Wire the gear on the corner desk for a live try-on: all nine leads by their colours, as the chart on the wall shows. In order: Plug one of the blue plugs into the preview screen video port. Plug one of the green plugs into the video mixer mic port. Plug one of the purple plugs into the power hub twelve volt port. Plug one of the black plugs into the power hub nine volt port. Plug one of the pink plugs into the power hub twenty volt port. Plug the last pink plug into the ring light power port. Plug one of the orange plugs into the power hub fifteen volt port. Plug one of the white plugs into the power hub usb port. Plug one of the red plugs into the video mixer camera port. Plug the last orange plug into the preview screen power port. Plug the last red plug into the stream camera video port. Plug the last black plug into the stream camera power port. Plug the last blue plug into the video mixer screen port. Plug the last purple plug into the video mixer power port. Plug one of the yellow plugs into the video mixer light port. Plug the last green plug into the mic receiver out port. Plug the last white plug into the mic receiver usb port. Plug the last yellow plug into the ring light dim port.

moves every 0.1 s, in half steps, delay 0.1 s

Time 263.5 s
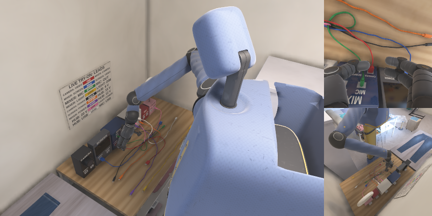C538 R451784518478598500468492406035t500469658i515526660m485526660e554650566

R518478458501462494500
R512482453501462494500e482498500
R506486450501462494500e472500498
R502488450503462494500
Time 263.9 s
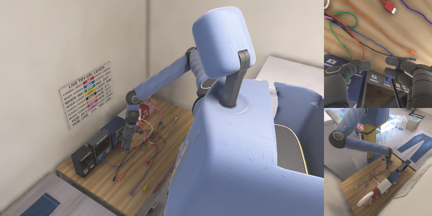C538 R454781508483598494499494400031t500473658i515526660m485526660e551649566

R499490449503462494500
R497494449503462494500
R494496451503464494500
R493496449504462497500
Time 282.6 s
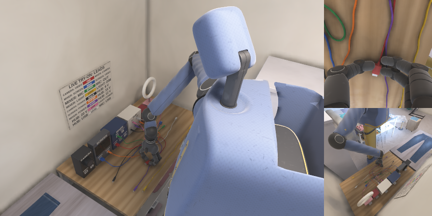C538 R491806503498600497585501448013t500481659i515516660m485517661e559654565

Ri500495500
hold
Ri500495500
Ri500495500
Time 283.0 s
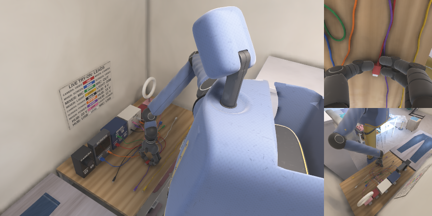C538 R491806503498600497585501448014t500478659i515512660m485518660e559654565

Ri500495500
Ri500495500
Ri500495500
Rt500502500i500499500
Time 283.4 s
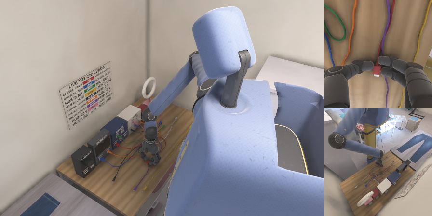C538 R491806503498600497585501448012t500478659i515508660m485518660e559654565

Rt500505498i500499499m500498499
Rt500506498i500498498m500496499
hold
hold
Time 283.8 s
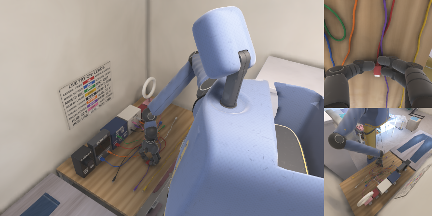C538 R491806503498600497585501448010t500480659i515508660m485518660e559654565

R500494498t500504498i500497499
R500488498
R502480498
R502476498
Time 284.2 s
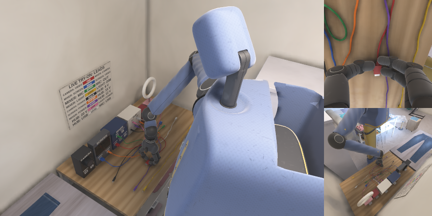C538 R491804504498600497585501448009t500481658i515508660m485517660e559654565

R500476498i500496498
R500476498t500503499i500497499
R502484498m500498499
hold
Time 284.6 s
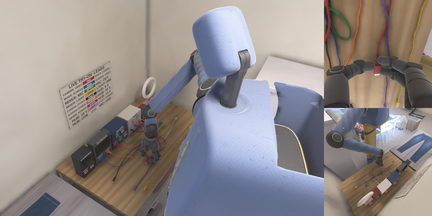C538 R491800504497600497585501448009t500481658i515508661m485517660e561652566

hold
hold
R493484493500502500500t500505498i500496497m500496498
R483472490498508500500t500507497i500493496m500494497
R464476481498518500500t500508496m500493497e474500501
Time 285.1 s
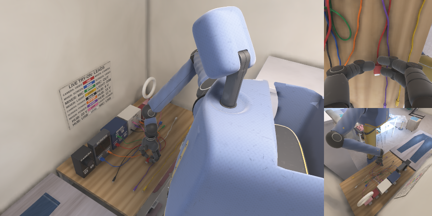C538 R491799503497600497585501448009t500481659i515508661m485517660e561651566

R447488471496528499500t500509496i500493496m500492497
R436496465496534499500i500492496
R438498464496538498500t500510495m500491496
R438496464496538499500t500510494i500491495m500490495
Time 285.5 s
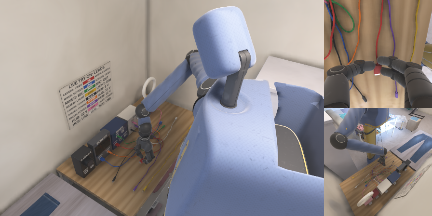C538 R481796498497600495574499433008t500482659i515507661m485517661e553654565

R442496462494536501500t500511494
R443498460494536501500t500512494m500489495
R441498460496538501500i500490494
R440498462496538501500t500513493m500488494
